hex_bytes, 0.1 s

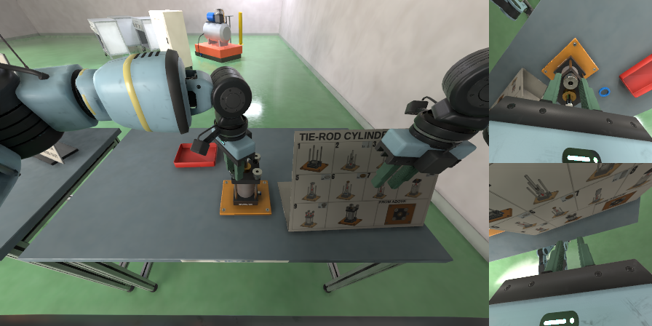R 311 282 224, -1 100 0, 100 1 -7, 26. L -27 325 296, 0 100 0, -58 0 81, 35. Base. Head 0 45. Camera 502, 0 71 71, 100 0 0

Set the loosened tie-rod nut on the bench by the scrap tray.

800800800800800800C467FF7FF8007F0814ADCAF5800800800800800
